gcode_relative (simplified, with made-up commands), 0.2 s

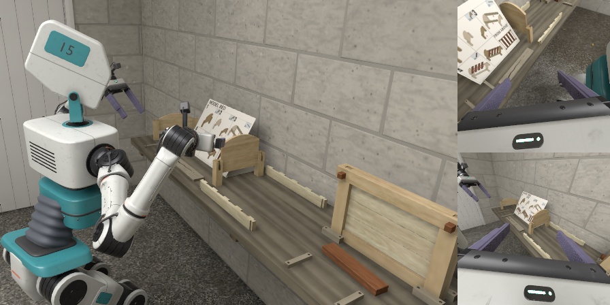R 210 -456 351, 83 48 -29, 49 -87 -6, 128. L 421 151 271, 18 -64 -75, -94 -35 7, 128. Base. Camera -606 -1206 731, 74 57 -36, 63 -78 4

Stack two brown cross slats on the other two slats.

T2 G91 G1 X-1.3 Y42.9 Z-3.6 A6.6 B0.4 C3.1 S128.0
